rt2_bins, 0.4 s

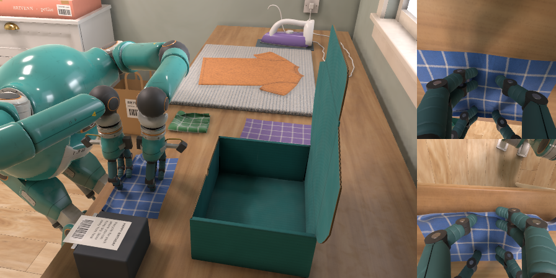R 414 -177 777, 3 4 -100, -33 94 3, 29, tips 0 -24 145, 12 23 146, -12 23 146. L 499 -147 778, -7 0 -100, 32 -95 -2, 28, tips 0 23 145, 12 -22 147, -12 -21 147. Base. Camera 953 -783 1382, -36 77 -53, 91 42 0

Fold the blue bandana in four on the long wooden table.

0 128 128 128 128 128 128 219 128 132 128 128 124 128 128 124 128 128 128 128 128 128 128 228 128 124 128 128 133 128 128 133 128 128 128 128
